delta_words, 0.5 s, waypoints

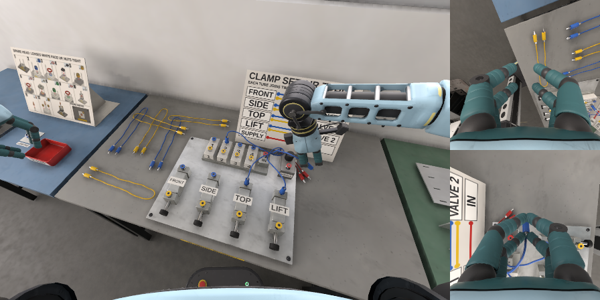R 261 431 298, 46 88 -10, -22 0 -98, 0, tips 19 -3 132, 19 8 133, -19 10 133, -19 -6 133. L -552 376 304, 12 99 -8, 55 0 83, 25, tips 19 20 131, 19 -20 131, -19 -20 131, -19 20 131. Base. Head -1 52. Camera 610, 0 79 62, 100 0 0

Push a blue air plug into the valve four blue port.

R left 64 up 18 away 72 tipaway 3 ccw 13 tipleft 24t500516492i500476487m500476487r500524486 L right 0t500500500i500500501m500500501r500500501 B500500500
